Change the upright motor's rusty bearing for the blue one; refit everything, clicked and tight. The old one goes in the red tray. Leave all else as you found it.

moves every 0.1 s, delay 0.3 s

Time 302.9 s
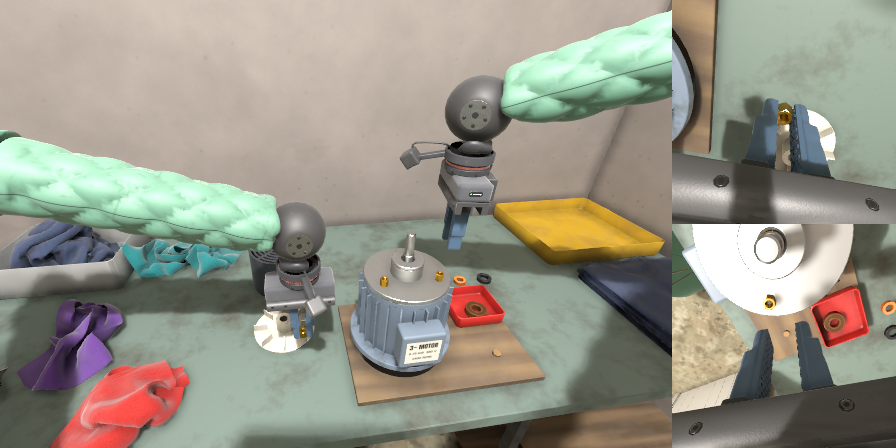C530 R550577369500600500494500600023e653485304 L484613353500600500401500485012e370517315

R537505538501461499500 L518451511500480500500e521474501
R536507538501462499500 L524457514500473500500e531473505
R536511537500463499500 L532468519501465500500e540476510
R536516537500463499500 L539478524501459500500e548480514
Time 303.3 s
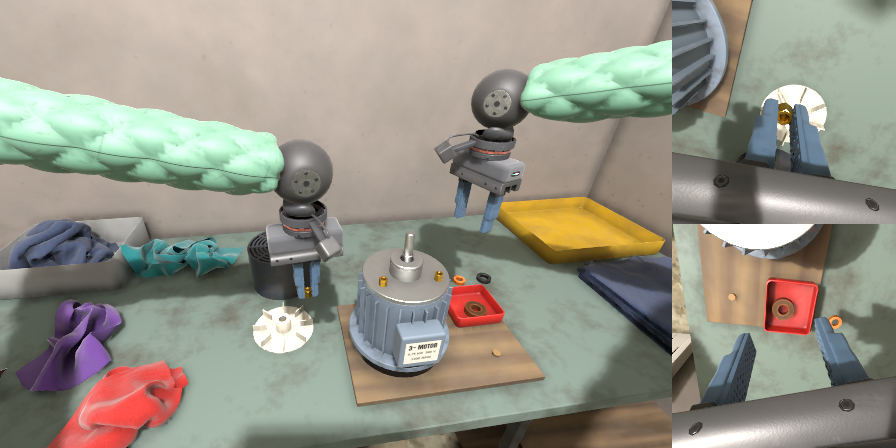C530 R565578386499600500441500581052e662503306 L488591356500600500405500468012e374505312

R534522536501464500500 L543487527500455500500e555483516
R531527532501467500500 L543493528500454499500e556487515
R527533528501471499500 L543495527501453500500e558488513
R522537523501475499500 L540497526501455500500e557492512
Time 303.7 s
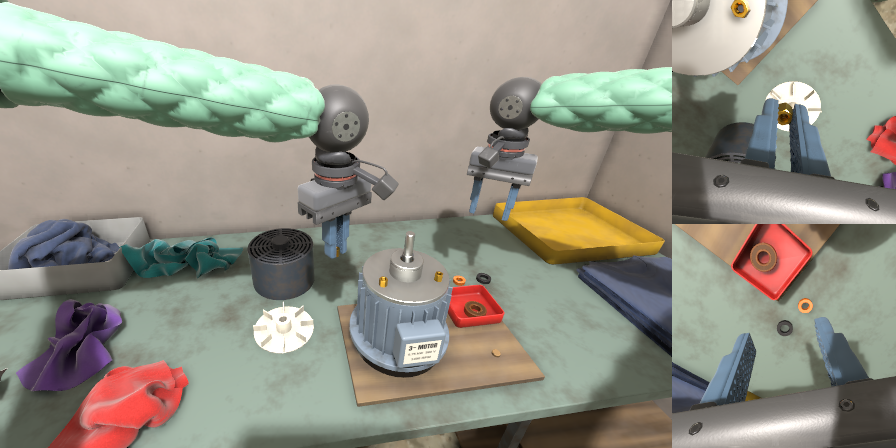C530 R581584403500600499408500539052e666516310 L502579365499600500435499424012e393494316

R518543519501480499500 L536503523501459500500
R514547513501485500500 L528510518501468500500
R508550508501490500500 L517517510501480500500
R504550504501495500500 L507519504501491499500
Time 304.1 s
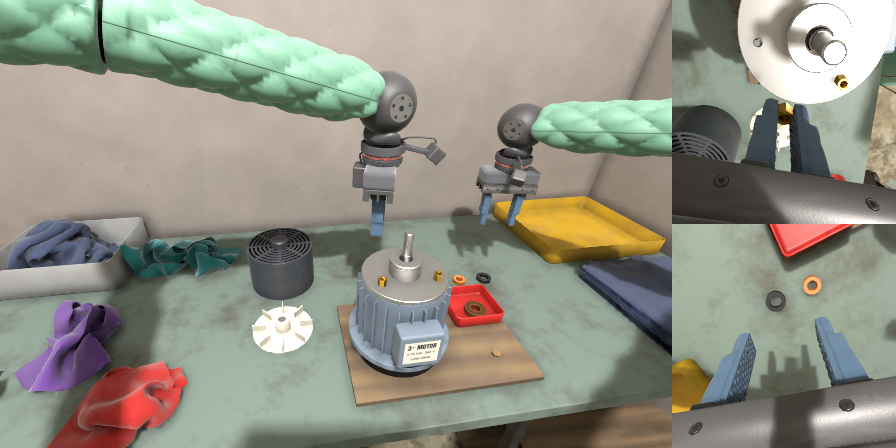C530 R591600415500600499400500498052e665523315 L520578377500600499497499400012e414488319

R501540500 L500512500501497499500
R500528498
R500512498
R500503497500500500500
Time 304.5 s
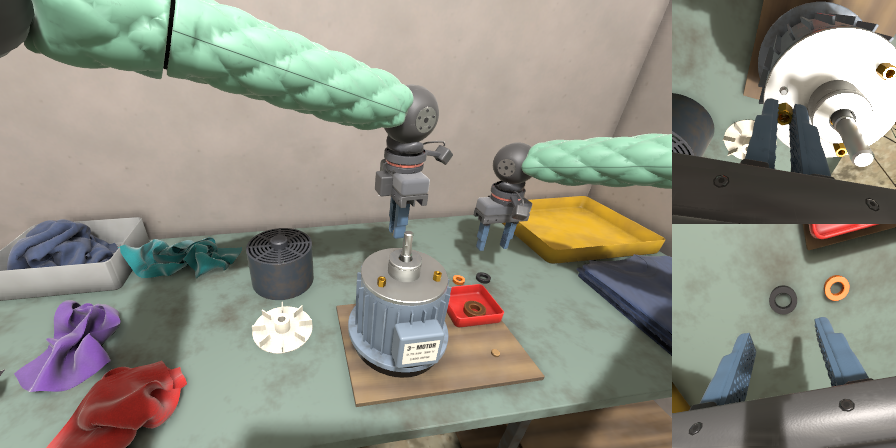C530 R595622418500600500401500486052e663527319 L526585382500600500523500403012e420491321

R500498498
L500499499
R500499499 L499500499
R500506498 L499506499
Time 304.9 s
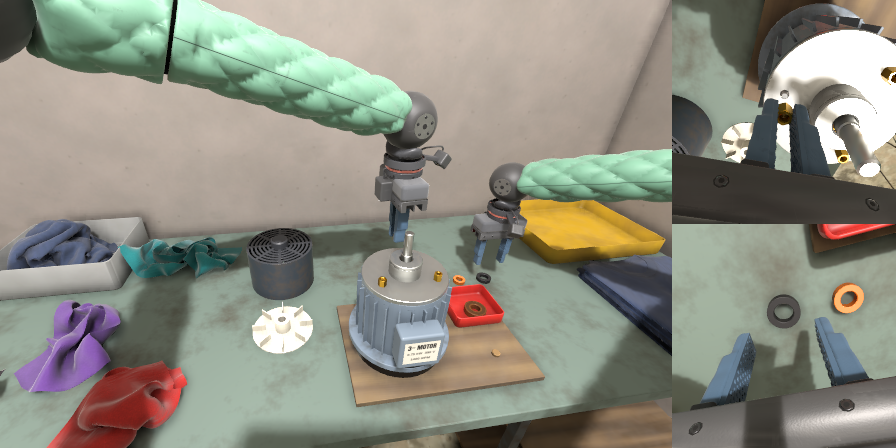C530 R595628418500600500401500486052e663528320 L527585381500600500523500403012e421490322

R500514498 L499512498e509510507
R500523498 L500513498
R500525498 L500509499
R500521498 L500506499
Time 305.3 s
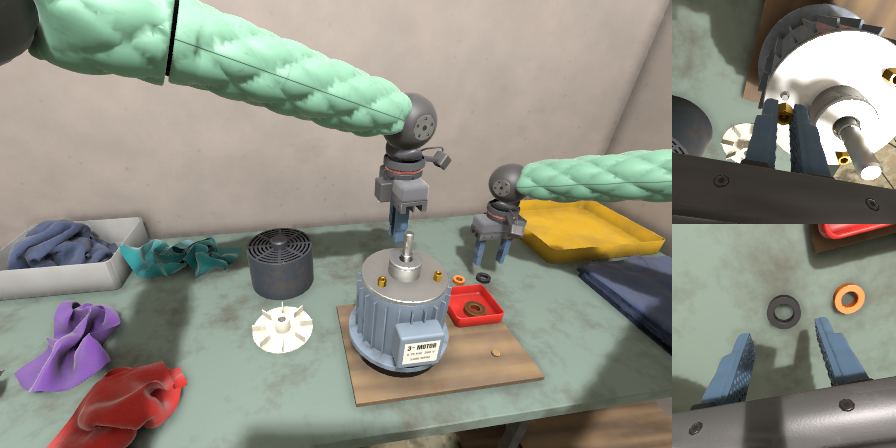C530 R595630418500600500401500486052e663528322 L527587382500600500523500403012e421491322

R499513498 L499505498
R499505498
R500500498
hold
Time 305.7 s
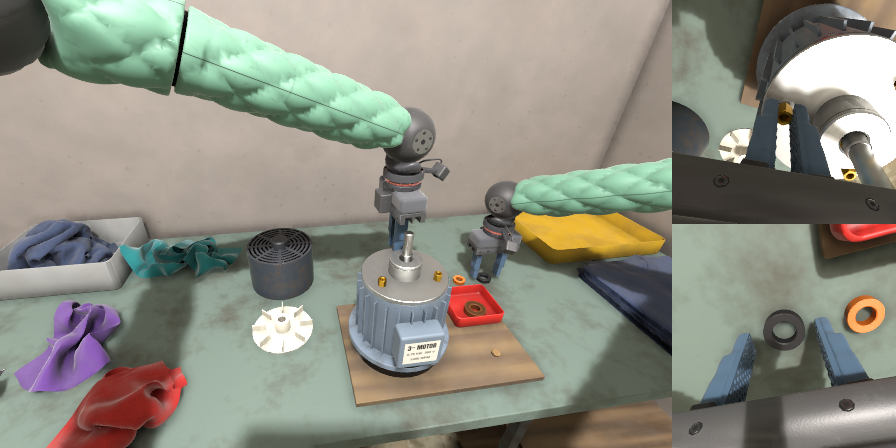C530 R595640418500600500401500486052e660529325 L527592381500600500523500403012e422492323

R500498498500500500460
R500498498500500500460
R500498498500500500460
R500498498500500500463
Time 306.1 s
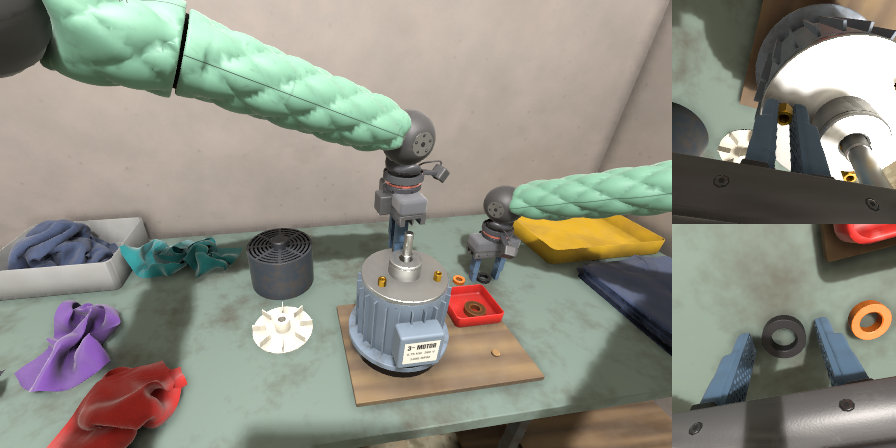C530 R595641418500600500401500486052e660529325 L527592382500600500523500403012e422493323

hold
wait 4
L499501499500523500500
L499501499500546500500e494529514
L499501499500556500500
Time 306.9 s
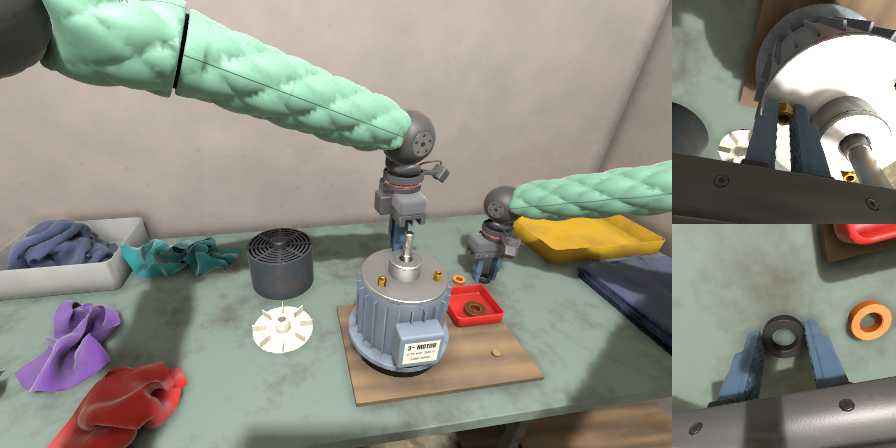C530 R595641418500600500401500486035e660529325 L527592382500600500523500403012e422493323

L499501499500557500500e494532514
L499501499500556500500
L499501499500556500500e495531513
L499501499500557500500
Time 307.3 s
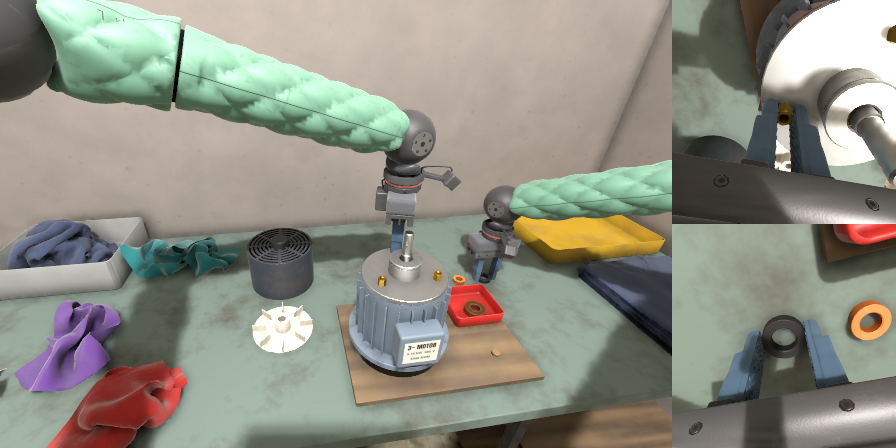C530 R595641418500600500401500486035e660529325 L527592382500600500461500408012e417502327

L499501499500557500500e498529511
L499501499500557500500
L499501499500556500500e501526509
L499501499500557500500
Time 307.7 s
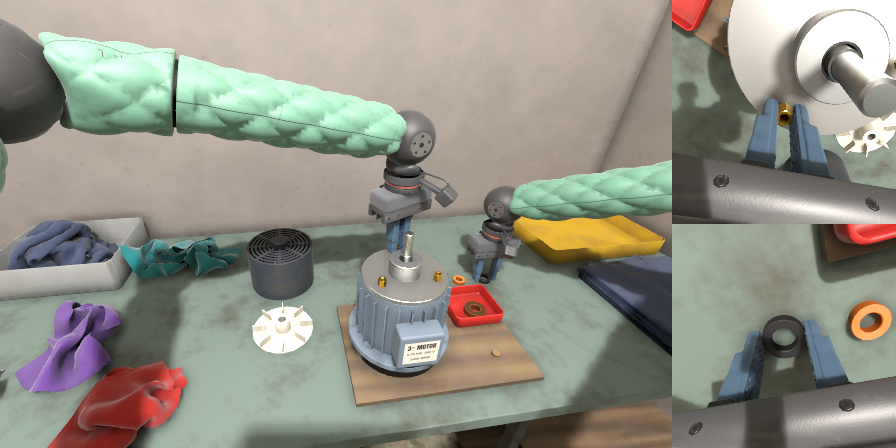C530 R595642418500600500401500486035e660529325 L527592382500600500406500466012e413512330

L499501499500556500500e502524508
L499501499500557500500
L500501499500556500500e503522507
L500501499500557500500
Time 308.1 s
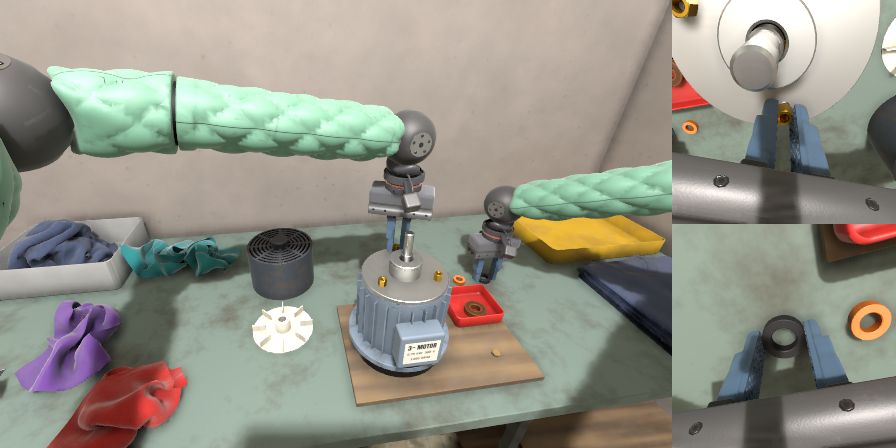C530 R595641418500600500401500486035e661529325 L527592381500600500407500536012e411518332

L500501499500557500500e504521506
L500501499500557500500
L500501499500558500500e504519505
L500501499500557500500
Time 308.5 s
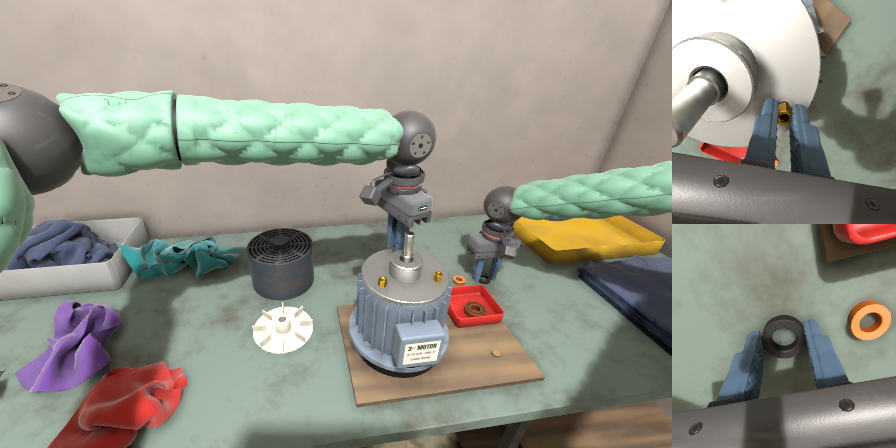C530 R595642418500600500401500486035e661529325 L527592382500600500472500596012e410527334

L500501499500557500500e503517504
L500501499500556500500
L500500499500556500500e505516504
L500500499500557500500
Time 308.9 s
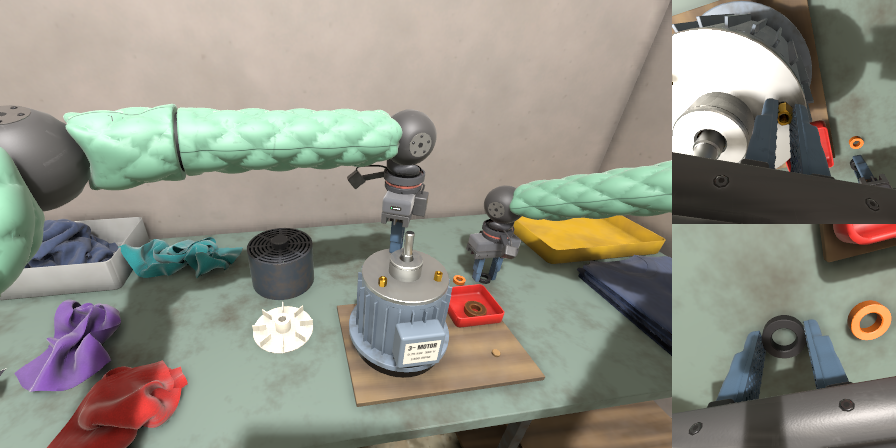C530 R595641418500600500401500486035e661529325 L527592382500600500552500585012e409532335

L500500499500557500500e506515504
L499501499500555500500
L499500498500552500500e505512503
L499500498500532500500
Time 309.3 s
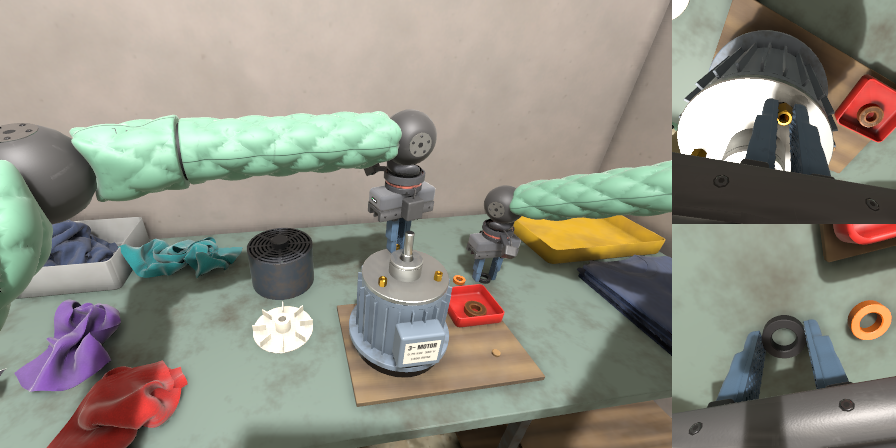C530 R595641418500600500401500486035e661529325 L527592382500600500598500520012e409537336

L499500498500512500500
hold
hold
L499500499500501500510
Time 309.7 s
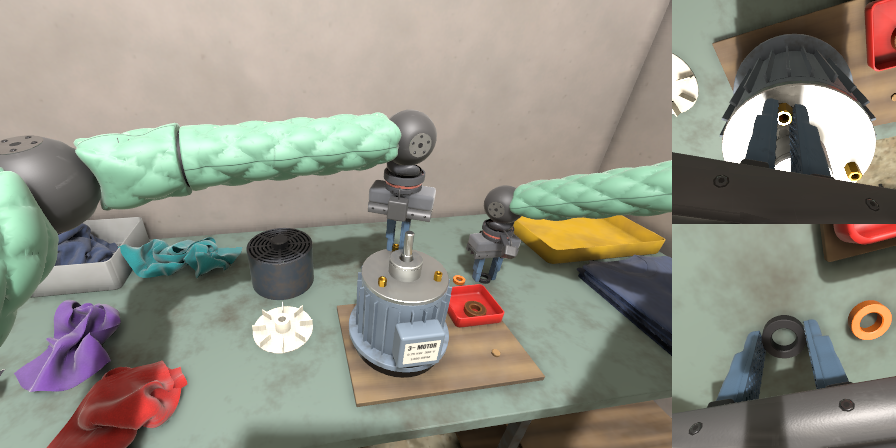C530 R595641418500600500401500486035e661529325 L527592381500600500593500462012e408539336

L499500499500501500509
L499500498500500500500
hold
L500498498500496500500
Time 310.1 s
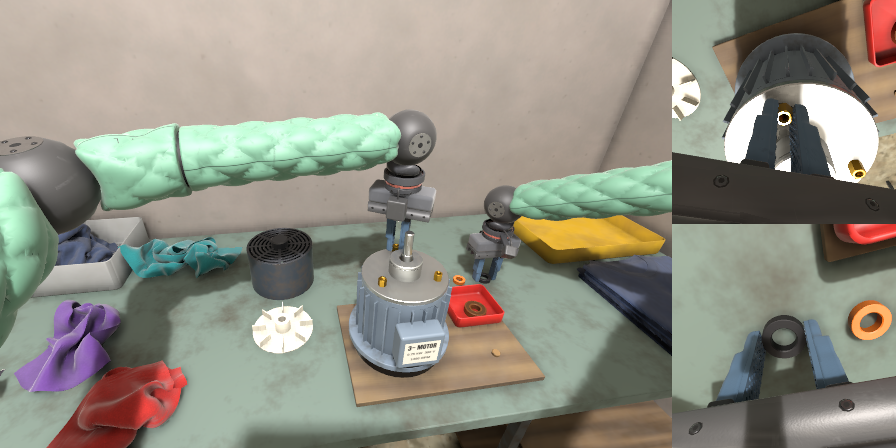C530 R595641418500600500401500486035e661529325 L527592382500600500592500461022e408539336

L500498499500477500500
L499498499500456500500e506497501
L499499499500446500500
L499498499500444500500e506493500
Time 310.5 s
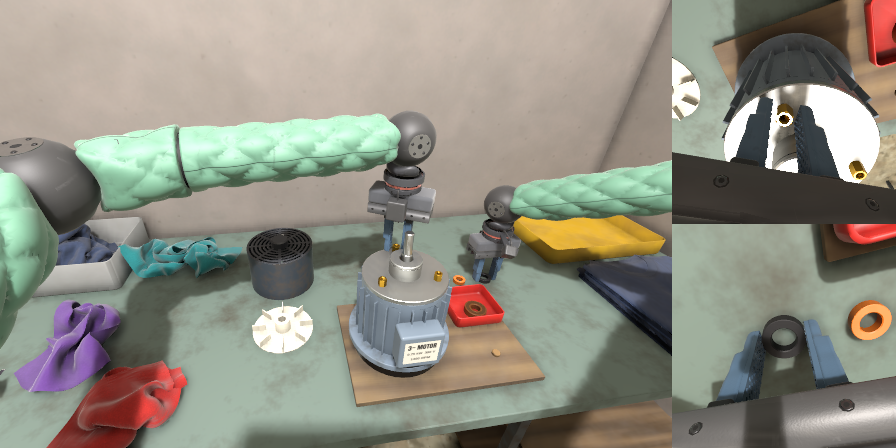C530 R595641418500600500401500486035e661529325 L527592381500600500593500463021e408539336

L500498498500443500500
L499498498501445500500e506493500
L499498498501444500500
L499498499500444500500e507492500
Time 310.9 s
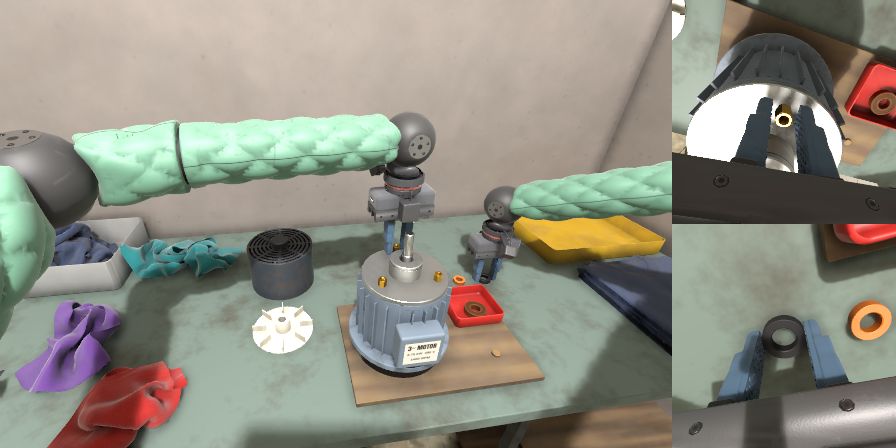C530 R595641418500600500401500486035e661529324 L527592382500600500591500542021e409535336

L500499499500444500500
L500498499500444500500e508492500
L500498498500443500500
L499498498500445500500e507490499
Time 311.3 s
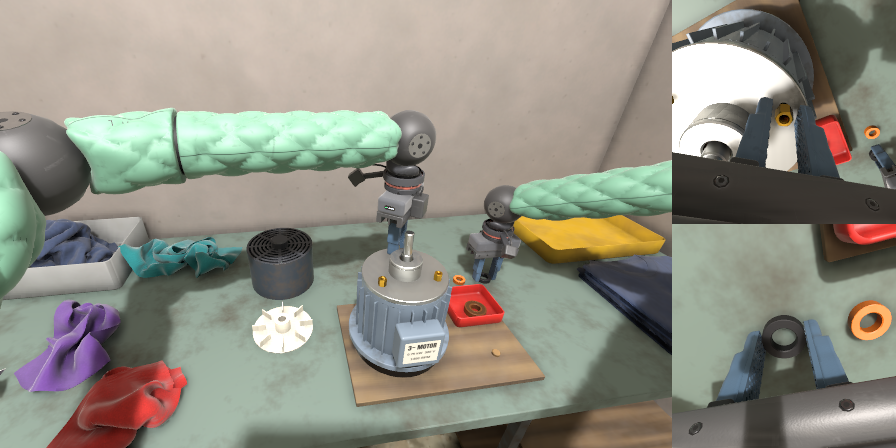C530 R595641418500600500401500486035e661529325 L527592381500600500540500592021e409531335

L499498499500445500500
L499497499500444500500e509489499
L499499498500445500500
L499498499501444500500e509488498
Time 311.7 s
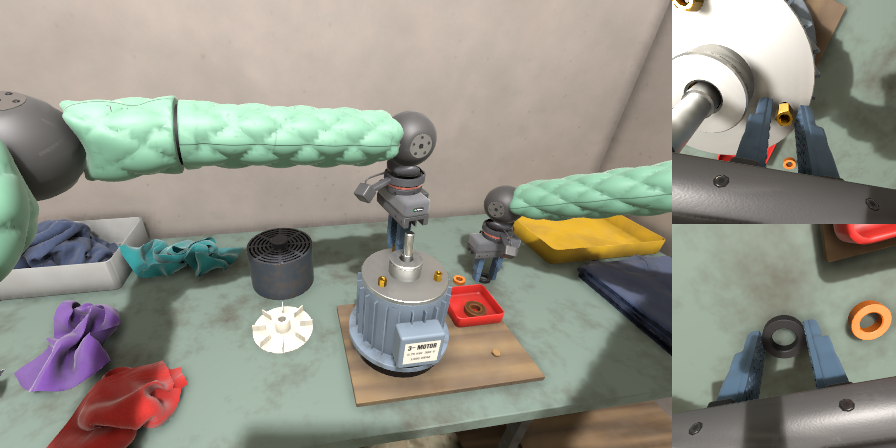C530 R595641418500600500401500486035e661529325 L527592381500600500450500587021e410524333

L500498498501444500500
L500498499500444500500e511487498
L499498498500443499500
L499498499500444500500e512485497
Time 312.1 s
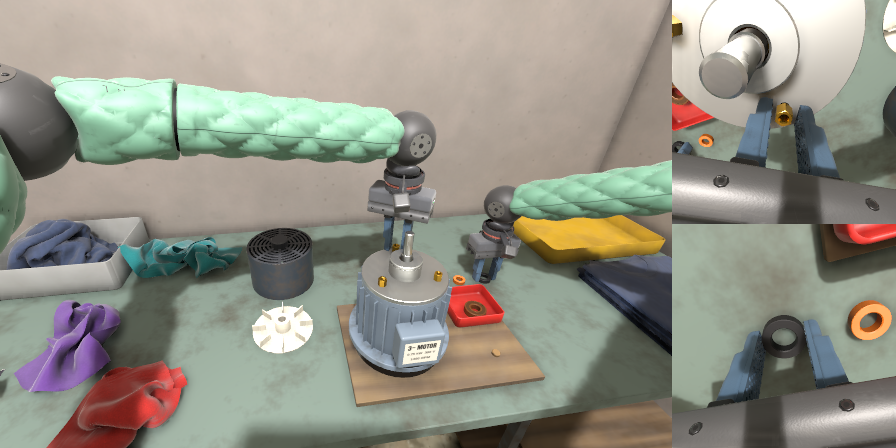C530 R595641418500600500401500486035e661529324 L527592382500600500403500524021e412516332

L499499498500445500500
L500498499500444500500e515483496
L500498499501443500500
L500497498501445500500e516483495
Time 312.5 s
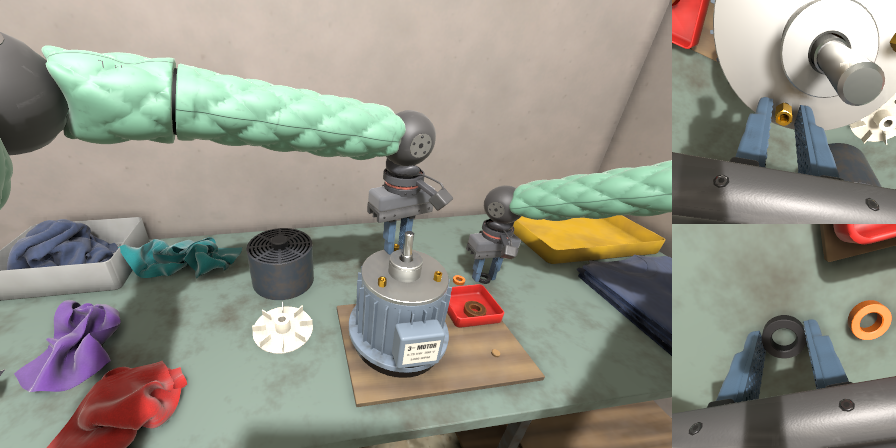C530 R595641418500600500401500486035e661529325 L527592381500600500412500453021e414510330

L499498498500451500500
L498498499500459500500e515490497
L499499499500476500500
hold
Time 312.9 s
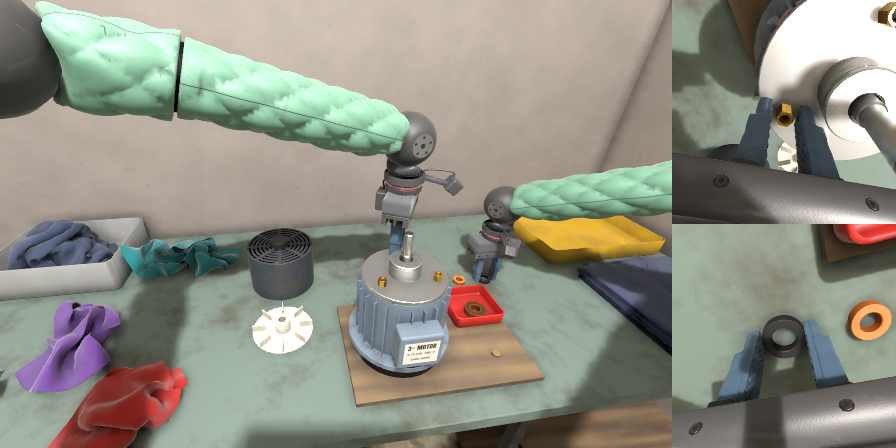C530 R595641418500600500401500486035e661529325 L527592381500600500483500401021e419498326

hold
L499498498500500500479
hold
hold
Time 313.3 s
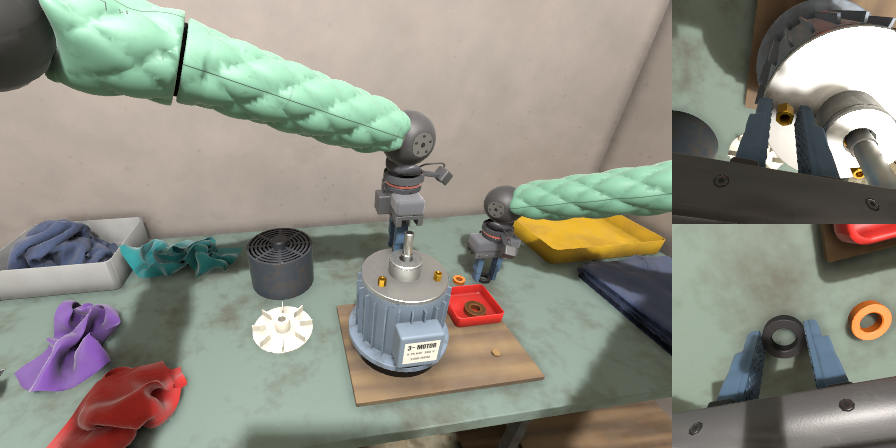C530 R595641418500600500401500486035e660529325 L527592382500600500513500401021e421496324

hold
hold
hold
L500498499500523499500e499517509
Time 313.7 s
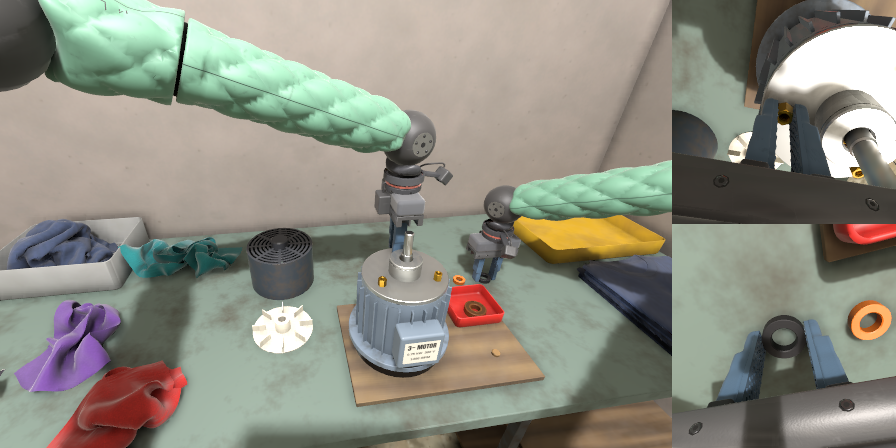C530 R595641418500600500401500486035e661529325 L527592381500600500513500401012e421495324

L500498499500546499500
L500498499500555499500e493532514
L500498499500557499500
L500498499500556499500e495530512
L500498499500556499500
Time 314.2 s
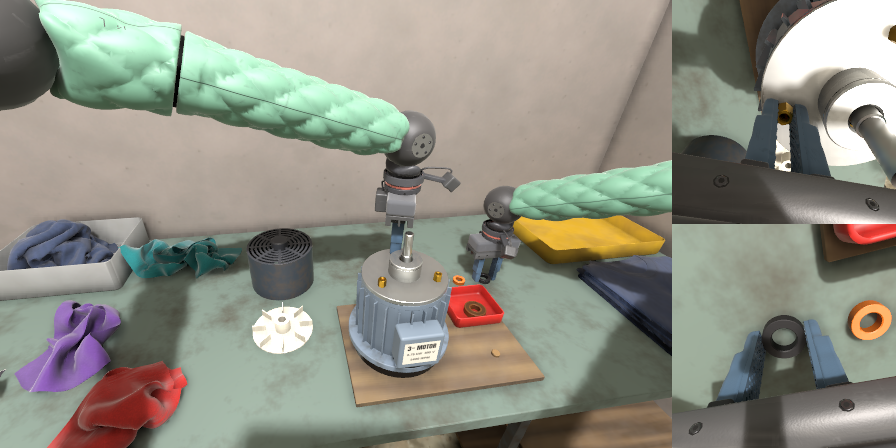C530 R595641418500600500401500486035e661529325 L527592381500600500461500408012e417502327

L500498498500557500500e497528510
L500498498500557500500
L500498498500556499500e499527509
L499498498500557500500
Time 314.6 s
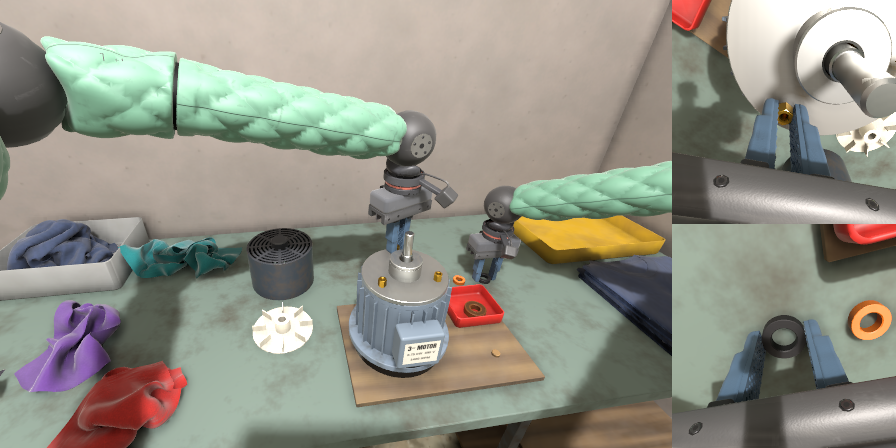C530 R595641418500600500401500486035e661529325 L527592381500600500406500466012e413512330

L499498498500557500500e502524508
L499498498499556500500
L499498498500555500500e503521507
L499499498500556500500
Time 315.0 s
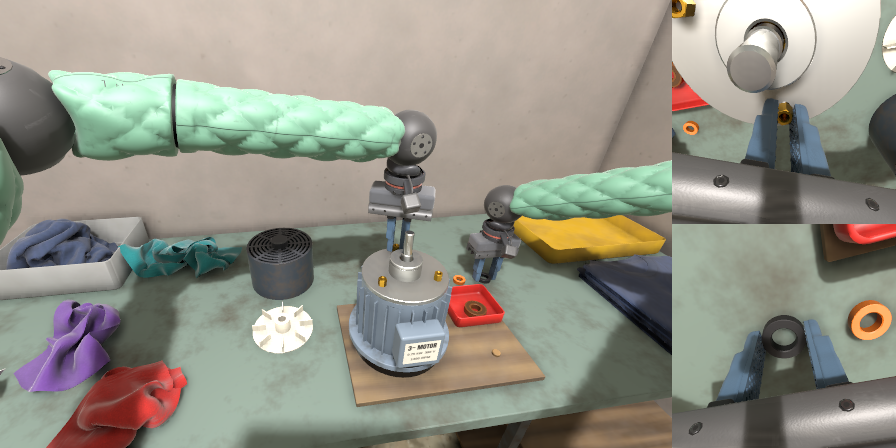C530 R595641418500600500401500486035e661529324 L527592381500600500412500547012e411520332

L499499499500555500500e504520506
L499499499500556500500
L499498499500556500500e505518505
L499498499500555500500
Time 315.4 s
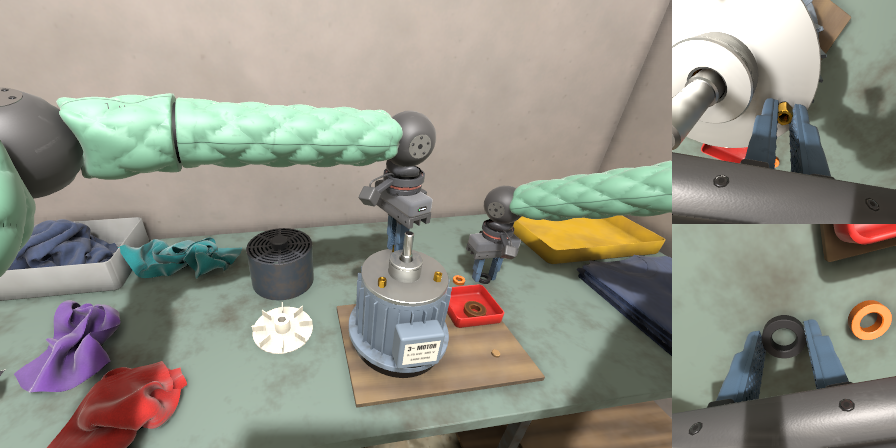C530 R595641418500600500401500486035e661529325 L527592381500600500473500596012e409527334

L499498499500557500500e506517505
L499498499500556500500
L499498499500556500500e506514504
L499498499500557500500
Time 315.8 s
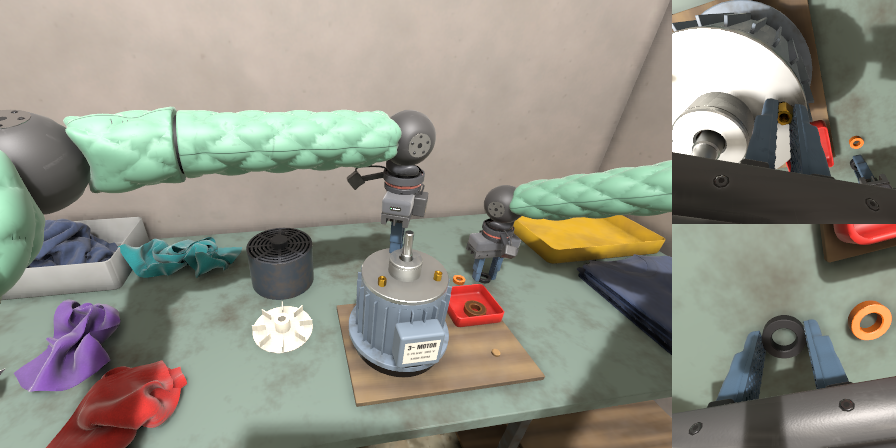C530 R595641418500600500401500486035e661529325 L527592381500600500553500585012e408533335

L499498499500555500500e505512503
L499499499500556500500
L499499499501556500500e508512504
L499499499501551500510
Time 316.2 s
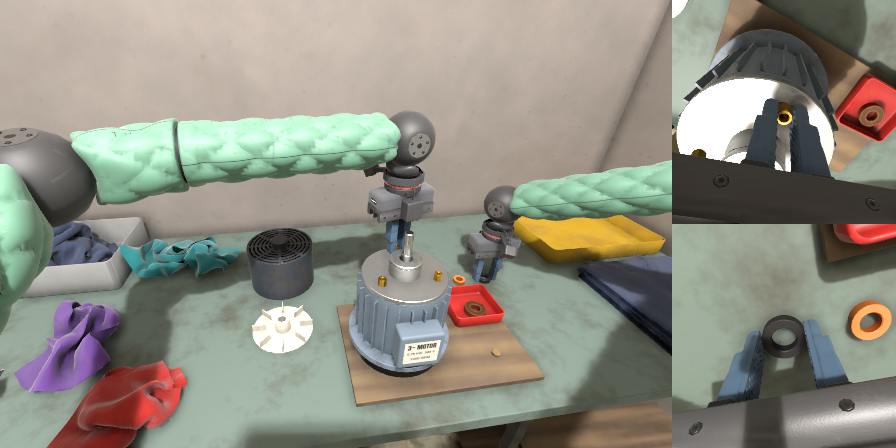C530 R595641418500600500401500486035e661529325 L527592381500600500596500529012e408536336

L500498499500532500509
L500498499500512500500
hold
hold
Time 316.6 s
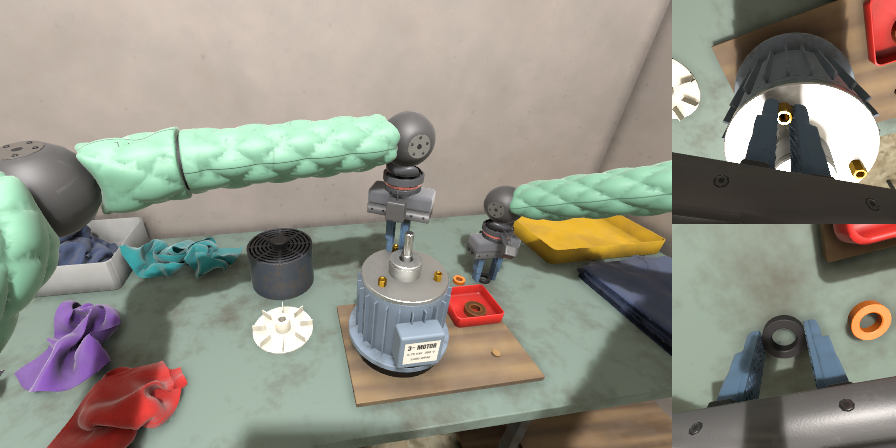C530 R595641418500600500401500486035e661529325 L527593381500600500590500455012e408540336

hold
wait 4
L500498498500477500500e506498501
L500498498500454500500
L499498498500445500500e505493500
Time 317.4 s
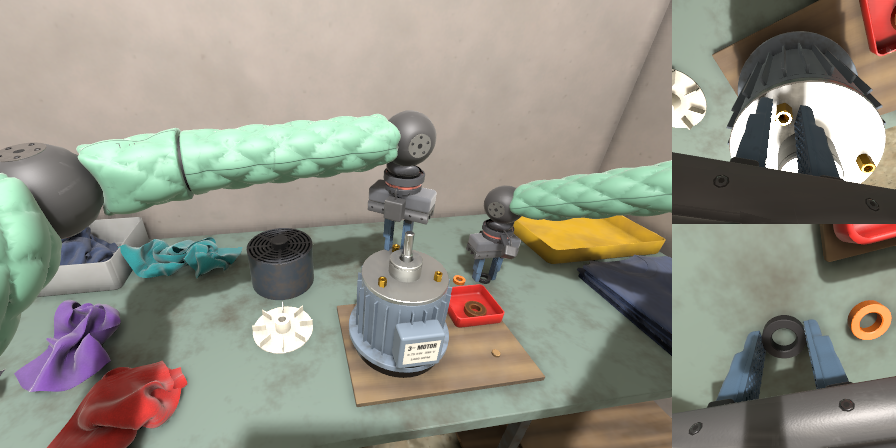C530 R595641418500600500401500486035e661529325 L527592381500600500587500451021e408541336

L499499499500445500500
L499498499500445500500
L500499498500445500500e508495501
L499498498500444500500
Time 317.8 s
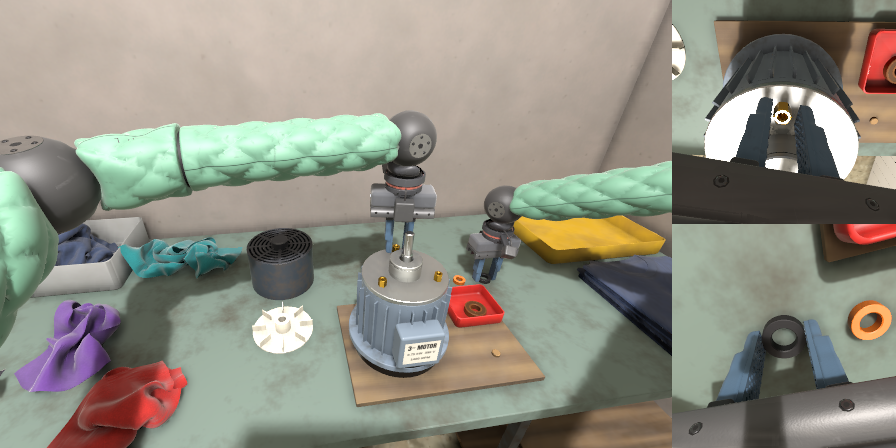C530 R595641418500600500401500486035e661529325 L527592381500600500599500513021e408537336

L499498499500443500500e507491500
L499498499500444500500
L500498498500445500500e508492500
L500499498500445500500
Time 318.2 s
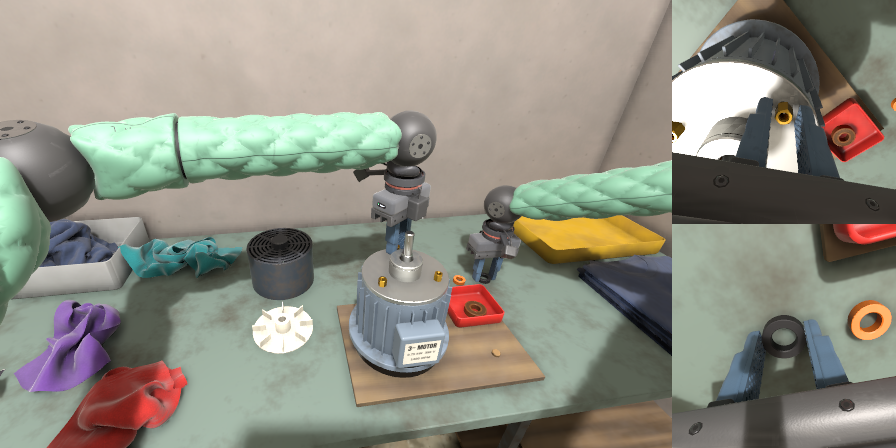C530 R595641418500600500401500486035e661529325 L527592381500600500558500582021e409532335

L499498499500443500500e509490500
L499498499500443500500
L499498499500444500500e508490499
L499499498500445500500
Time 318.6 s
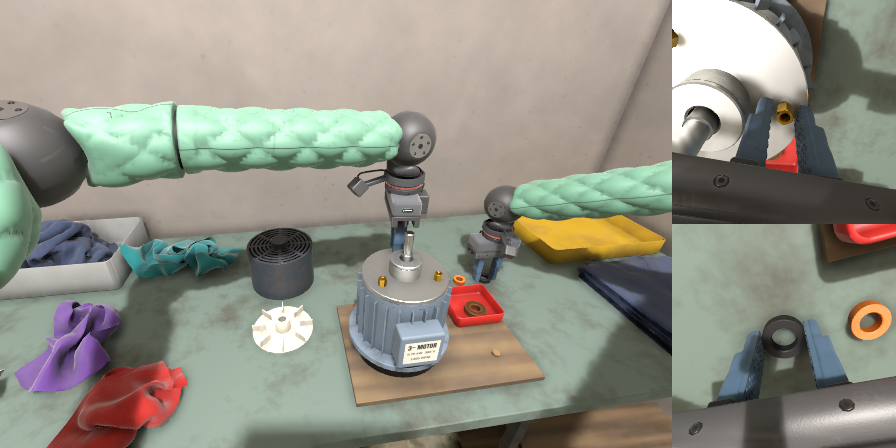C530 R595641418500600500401500486035e661529325 L527592381500600500480500598021e409527334

L499498498500445500500e510489499
L500498499500445500500
L500498499500443500500e511487498
L499498499500444500500
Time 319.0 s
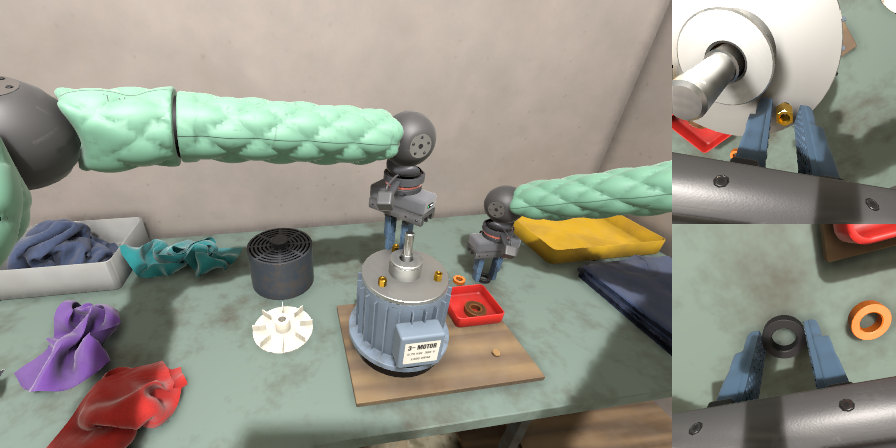C530 R595641418500600500401500486035e661529325 L527592381500600500415500552021e411520333

L499498498500444500500e511485497
L499498498500443500500
L500498498501445500500e513485497
L500498498501445500500
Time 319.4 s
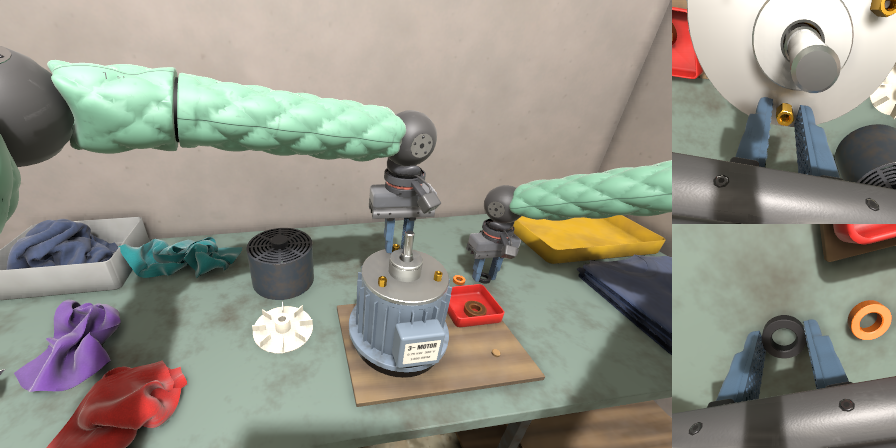C530 R595641418500600500401500486035e661529325 L527592381500600500401500483021e413514331

L499498499500446500500e515485496
L499499499500450499500
L499498499500460500500e514489497
L499498499500476500500
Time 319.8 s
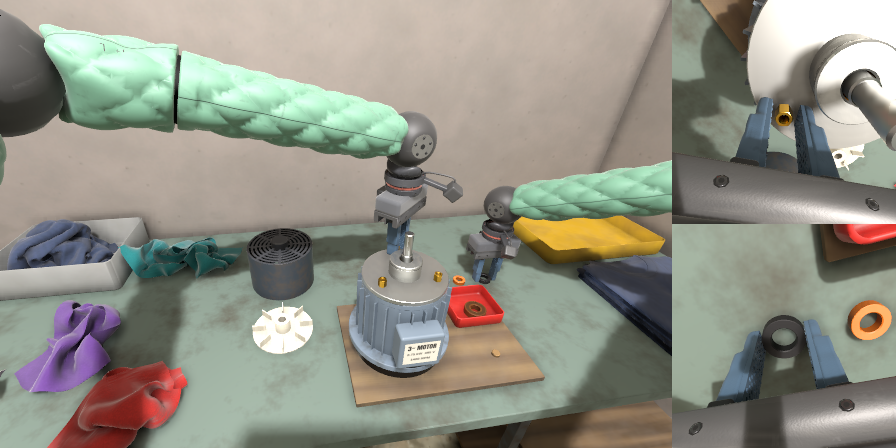C530 R595642418500600500401500486035e661529325 L527593381500600500455500410021e417503327

hold
hold
L499498498500500500479
hold
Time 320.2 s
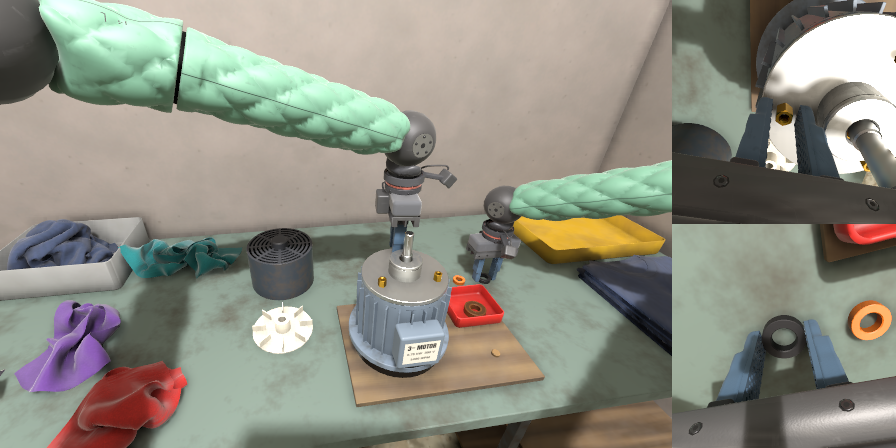C530 R595641418500600500401500486035e660529325 L527592382500600500502500400021e419498326

hold
hold
hold
hold
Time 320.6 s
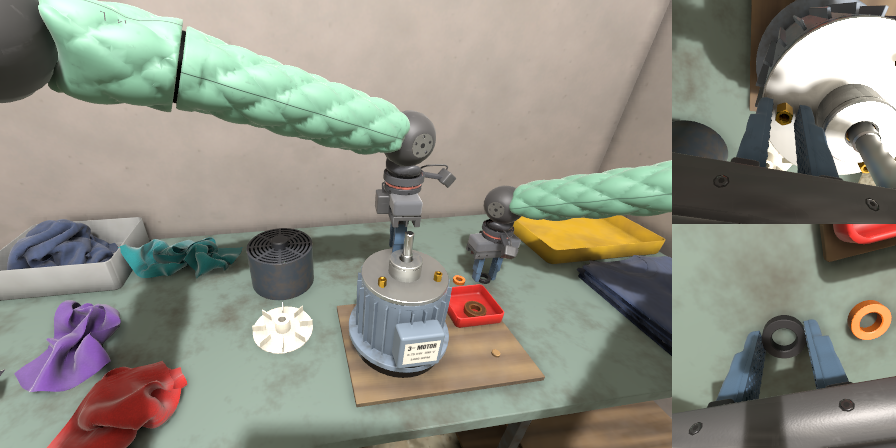C530 R595641418500600500401500486035e661529325 L527592381500600500503500400012e419498325

L500499498500523500500
L500499498500546500500e495528512
L500499498500555499500
L500499498500557499500e495530512
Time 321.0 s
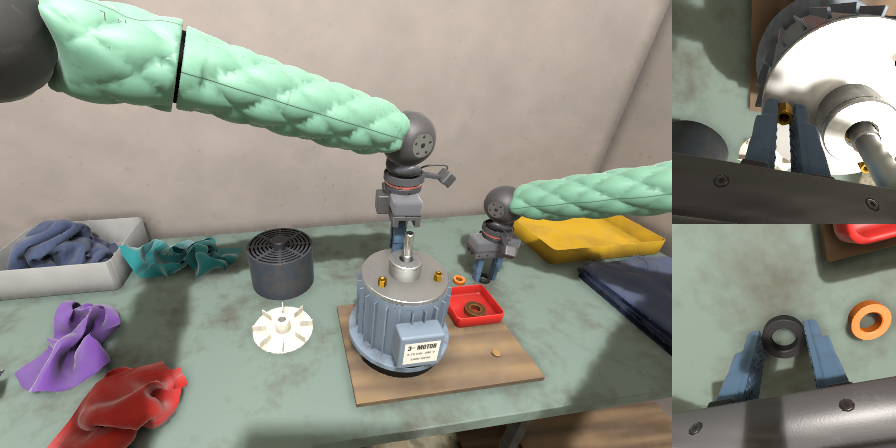C530 R595641418500600500401500486035e660529325 L527592381499600500490500401012e418500326

L500499498500557500500
L500499498500557500500e498529511
L500499498499557500500
L500499498499557500500e501528510
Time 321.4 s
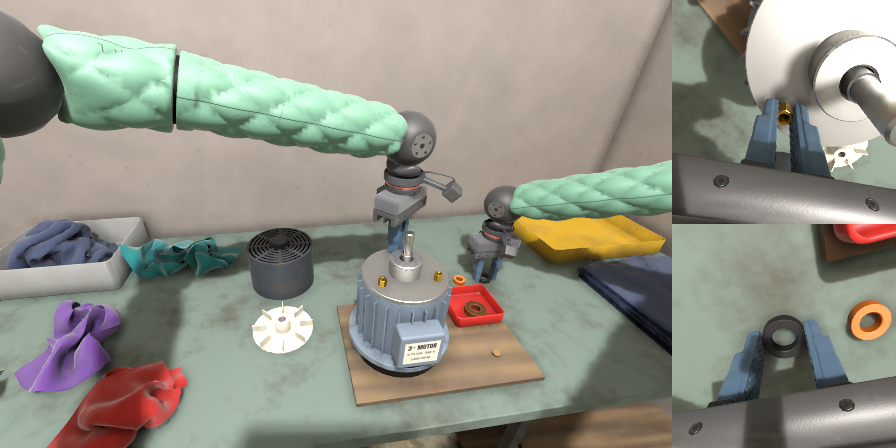C530 R595641418500600500401500486035e661529325 L527592381500600501421500439012e414509329

L500499498499557500500
L500499498500556500500e502524508
L500499498500557500500
L500499498499556500500e503522507
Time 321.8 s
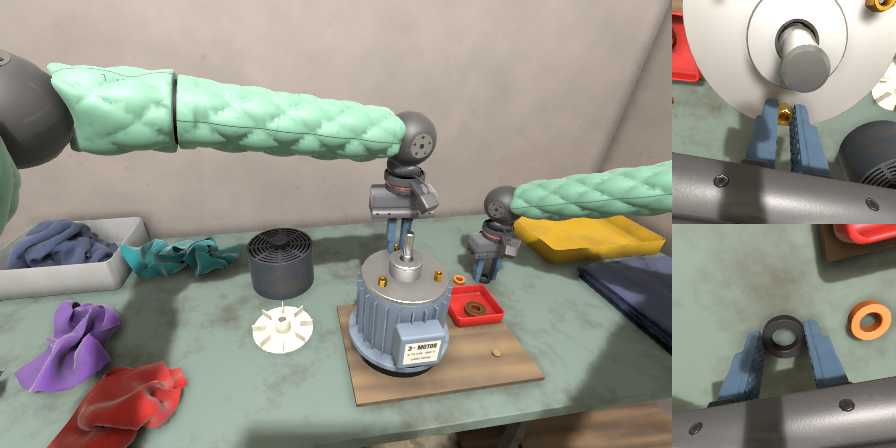C530 R595641418500600500401500486035e661529324 L527592381500600500401500516012e412518332

L500499498499557500500
L500499498500557500500e504520506
L500499498500556500500
L500499498500557500500e504519505
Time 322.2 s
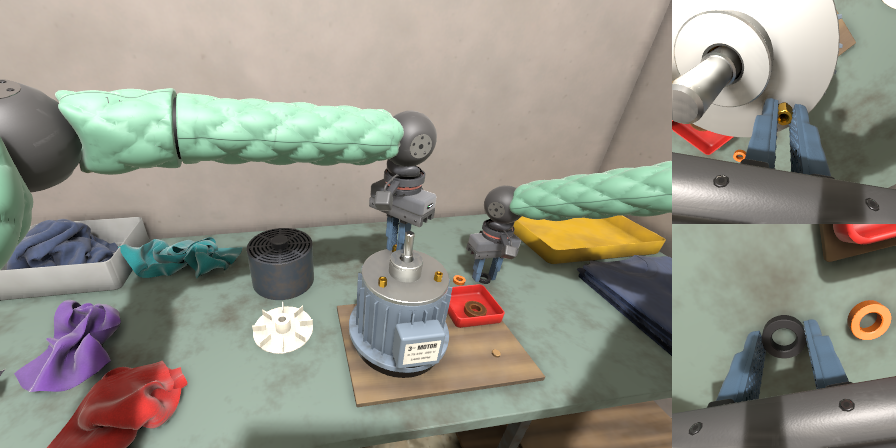C530 R595641418500600500401500486035e661529325 L527593381500600500445500584012e410525334

L500499498500557500500
L500499498500557500500e505518505
L500499498500556500500
L500499498500557500500e505516504
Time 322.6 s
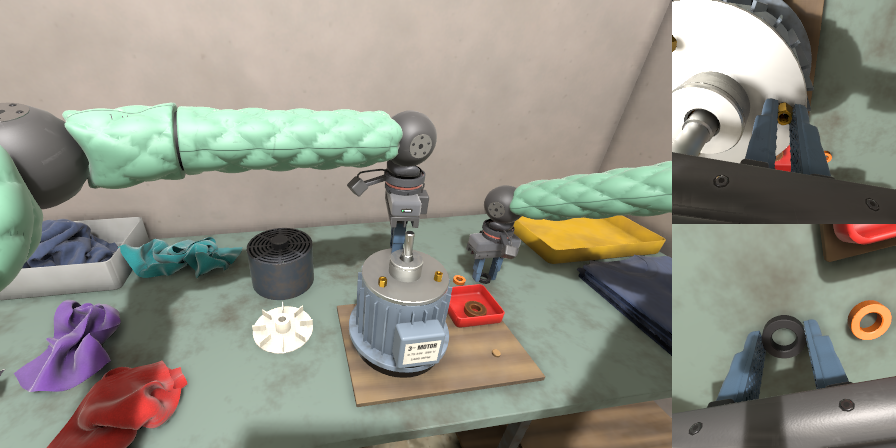C530 R595641418500600500401500486035e661529324 L527592381500600500525500597012e409531335

L500499498500557500500
L500499498500555500500e506515504
L500499498500556500500
L500499498500556500500e505513503
